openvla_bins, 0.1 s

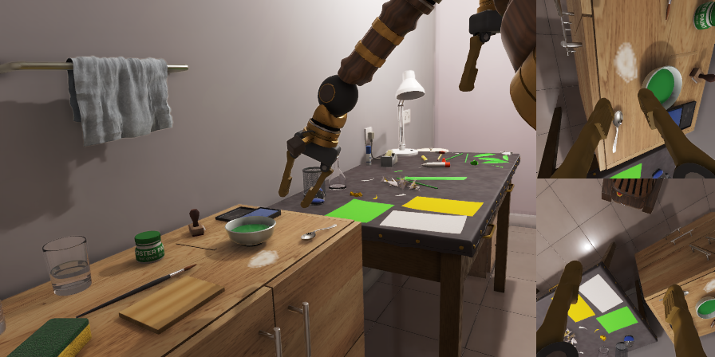R 416 -176 716, 8 97 21, -99 10 -12, 100. L 56 31 783, -33 87 37, -88 -43 22, 32. Camera 340, -7 -97 -21

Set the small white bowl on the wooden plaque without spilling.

128 128 128 128 128 128 255 124 136 142 131 134 136 83
